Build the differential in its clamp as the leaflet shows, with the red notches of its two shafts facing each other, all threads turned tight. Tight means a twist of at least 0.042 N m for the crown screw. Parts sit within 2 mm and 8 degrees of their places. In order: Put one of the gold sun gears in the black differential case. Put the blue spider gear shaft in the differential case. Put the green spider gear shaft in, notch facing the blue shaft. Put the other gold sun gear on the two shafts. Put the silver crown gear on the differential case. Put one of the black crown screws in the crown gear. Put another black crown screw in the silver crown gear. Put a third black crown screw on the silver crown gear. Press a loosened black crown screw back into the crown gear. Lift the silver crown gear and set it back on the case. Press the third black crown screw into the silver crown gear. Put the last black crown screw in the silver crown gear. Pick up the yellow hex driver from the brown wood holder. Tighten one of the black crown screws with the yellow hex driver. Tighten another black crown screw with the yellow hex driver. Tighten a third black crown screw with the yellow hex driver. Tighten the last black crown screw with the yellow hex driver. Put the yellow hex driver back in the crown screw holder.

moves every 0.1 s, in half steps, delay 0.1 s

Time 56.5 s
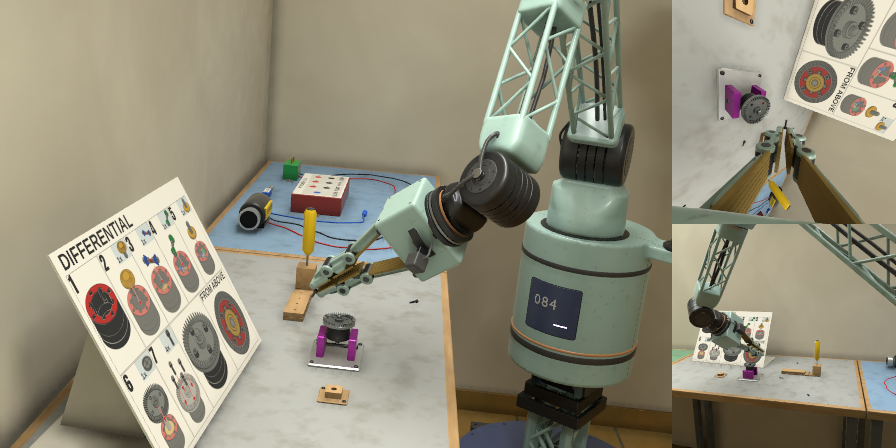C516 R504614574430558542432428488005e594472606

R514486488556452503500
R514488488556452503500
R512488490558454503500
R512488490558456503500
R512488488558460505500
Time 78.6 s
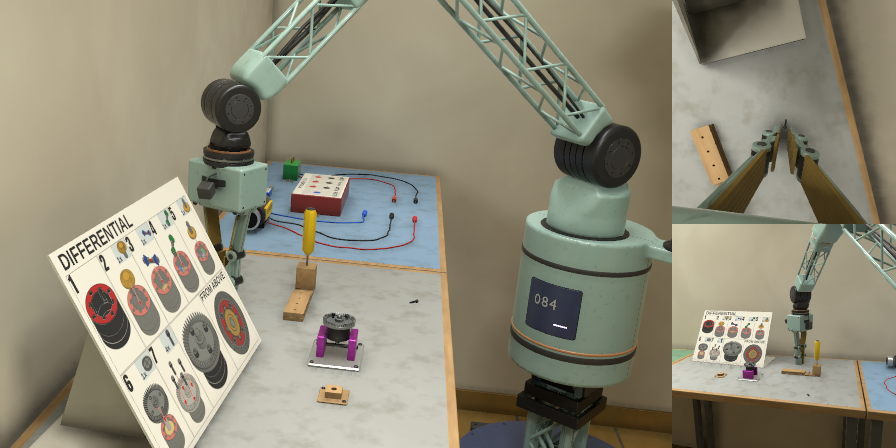C516 R457637618500600500414500552014e537476659

hold
hold
hold
hold
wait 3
R500488500
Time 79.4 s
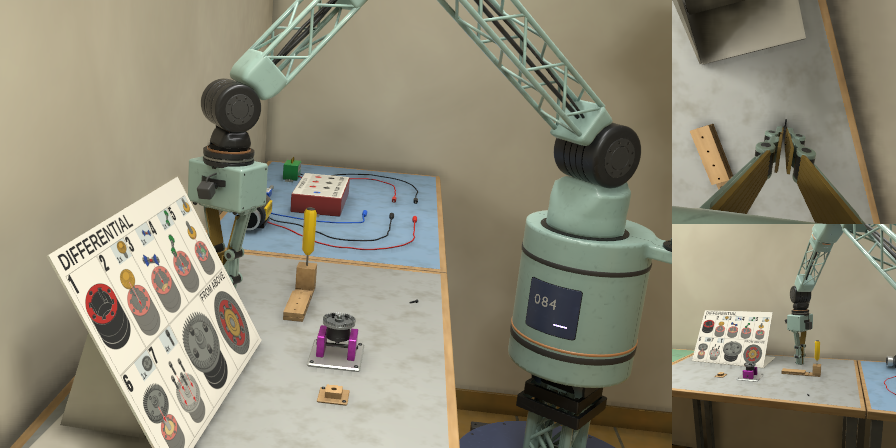C516 R457637618500600500414500552005e537476659

R500472500
R500446498500498500500
R505432497504496501500
R514434486512488502500
R525450474520476503500
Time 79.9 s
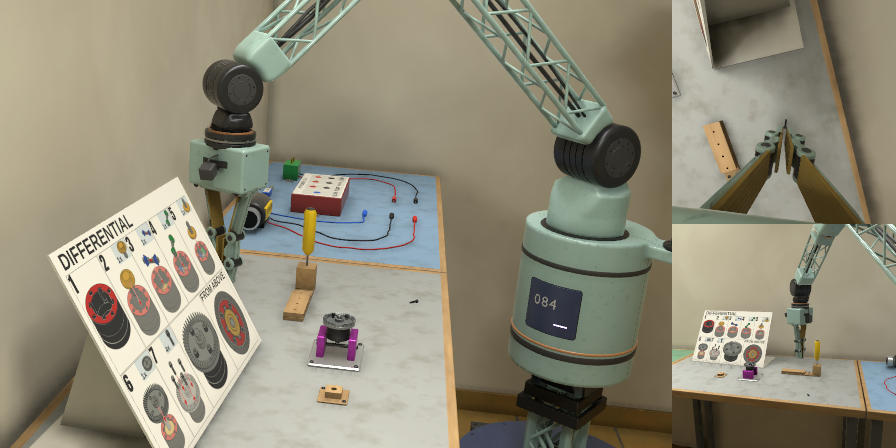C516 R457627617499600500414499550005e542471660

R539470460531464507500
R551482450541456511500
R556486442548450514500
R556486442550448516500
R556486440550448518500
